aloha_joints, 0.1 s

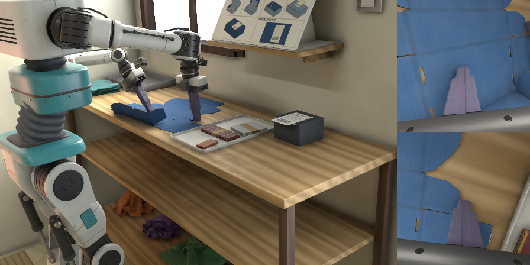R joints 75 23 -93 75 73 -76 54, 542 -122 813, 10 -2 -100, 3 -100 2, 0. L joints 39 40 -53 96 73 -66 37, 480 98 817, 13 -53 -84, -6 -85 53, 0. Torso joints 390. Base. Camera -540 -1432 1350, 60 73 -33, 76 -65 -6
[0.683, 0.692, -0.920, 1.669, 1.278, -1.145, 0.649, 0.00, 1.305, 0.395, -1.627, 1.312, 1.281, -1.319, 0.937, 0.00, 0.390, 0.000, 0.000, 0.000]

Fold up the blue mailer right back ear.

[0.670, 0.677, -0.945, 1.634, 1.253, -1.143, 0.640, 0.00, 1.310, 0.465, -1.681, 1.503, 1.118, -1.215, 1.117, 0.00, 0.390, 0.000, 0.000, 0.000]
